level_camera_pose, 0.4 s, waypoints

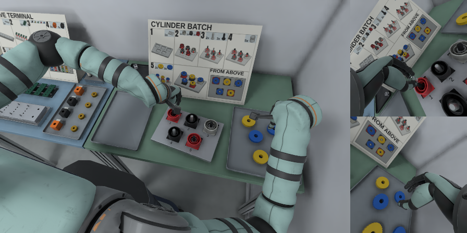R 271 540 321, 0 100 0, 47 0 88, 32, tips 13 17 105, 20 62 106, 6 62 105. L -44 557 418, 0 100 0, -42 0 -91, 12, tips 13 -26 104, 20 -50 105, 6 -52 105. Base. Camera 661, -7 83 55, 100 8 0
R568635330500600500547500588032t500500500i500500500m500500500 L489639354500600500458500409012t500500500i500500500m500500500 B500500500

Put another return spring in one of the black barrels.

R567635330499600500547500588033 L503640349500600500458500409000t501496499i500502499m500501499
